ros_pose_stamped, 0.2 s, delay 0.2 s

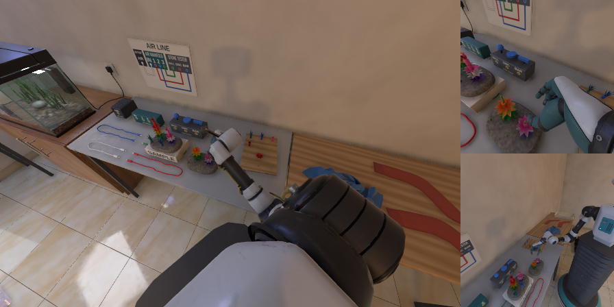R 513 -311 126, 36 34 -87, 70 -72 0, 27, tips 15 18 124, 15 75 125, 6 44 74, -9 41 66, -21 39 60. Base. Head -40 51. Camera 54 -52 705, 48 -40 -78, -64 -77 0
pose: {position: {x: 0.5133, y: -0.3106, z: 0.1258}, orientation: {x: -0.896, y: -0.363, z: -0.240, w: 0.095}}
gripper: {position: 0.0265}
thumb: {thumb_x: 0.0147, thumb_y: 0.0181, thumb_z: 0.1242}
index: {index_x: 0.0151, index_y: 0.0755, index_z: 0.1253}
middle: {middle_x: 0.0058, middle_y: 0.0439, middle_z: 0.0744}
ring: {ring_x: -0.0095, ring_y: 0.0407, ring_z: 0.0659}
little: {little_x: -0.0213, little_y: 0.0389, little_z: 0.0598}
base: {forward: 0.0000, left: 0.0000, turn_left: 0.000}
head: {pan: -0.691, tilt: 0.884}

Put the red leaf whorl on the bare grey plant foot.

pose: {position: {x: 0.4433, y: -0.3955, z: 0.1086}, orientation: {x: -0.938, y: -0.232, z: -0.251, w: 0.061}}
gripper: {position: 0.0267}
thumb: {thumb_x: 0.0149, thumb_y: 0.0178, thumb_z: 0.1241}
index: {index_x: 0.0150, index_y: 0.0755, index_z: 0.1253}
middle: {middle_x: 0.0057, middle_y: 0.0439, middle_z: 0.0746}
ring: {ring_x: -0.0095, ring_y: 0.0407, ring_z: 0.0661}
little: {little_x: -0.0209, little_y: 0.0389, little_z: 0.0590}
